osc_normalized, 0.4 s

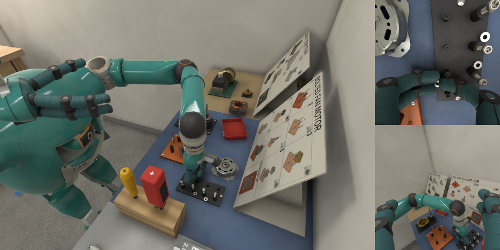R 386 -55 1213, 53 84 -9, 83 -54 -16, 126, tips 0 -75 146, 12 74 147, -12 74 147. L 535 73 808, 0 0 -100, -13 -99 0, 0, tips 0 10 129, 12 -5 129, -12 -9 131. Base. Camera 697 -286 1387, -33 68 -66, 92 39 -6

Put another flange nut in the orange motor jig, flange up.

[0.000, 0.000, 0.000, 0.000, 0.000, 0.000, -1.00, 0.000, 0.000, 0.000, 0.000, 0.000, 0.000, 0.000, 0.000, 0.000, -0.014, 0.021, 0.172, 0.001, 0.002, 0.217, 0.99, 0.000, 0.000, 0.000, 0.000, 0.000, 0.000, 0.000, 0.000, 0.000, 0.000, 0.000, 0.000]
